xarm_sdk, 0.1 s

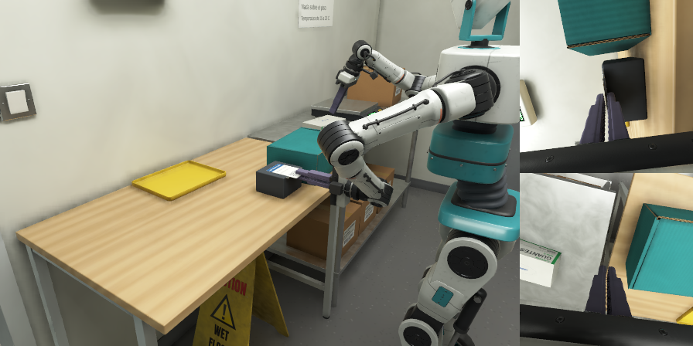R 571 -217 186, 37 2 -93, -6 100 0, 4. L 477 228 74, 100 0 0, 0 0 -100, 6. Base. Camera -45 1203 536, 53 -76 -38, -82 -57 -1
right.set_servo_cartesian([571.4, -217.1, 186.3, -179.9, 21.9, -176.4])
right.set_gripper_position(24)
left.set_servo_cartesian([476.7, 227.7, 74.5, -89.8, -0.2, -90.1])
left.set_gripper_position(39)
base.move(0.0, 0.0, 0.0)

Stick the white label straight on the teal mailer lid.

right.set_servo_cartesian([571.3, -217.3, 186.1, -179.9, 22.0, -176.4])
right.set_gripper_position(45)
left.set_servo_cartesian([476.3, 227.8, 74.4, -89.8, -0.2, -90.1])
left.set_gripper_position(1)
base.move(0.1, 0.0, 0.0)
